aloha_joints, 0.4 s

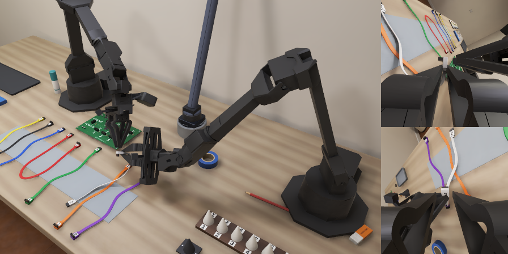R joints 70 8 110 -31 34 -63, 278 -49 110, 45 38 -81, -29 -80 -53, 26. L joints 56 23 116 132 38 85, 280 -28 85, 8 -94 -33, -56 -31 77, 6. Camera 746 527 691, -65 -47 -59, -58 82 0
[0.982, 0.409, 2.027, 2.309, 0.671, 1.480, 0.09, 1.217, 0.146, 1.914, -0.547, 0.593, -1.105, 0.39]

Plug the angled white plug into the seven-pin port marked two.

[0.982, 0.409, 2.027, 2.309, 0.671, 1.480, 0.00, 1.207, 0.182, 1.903, -0.567, 0.569, -1.089, 0.39]
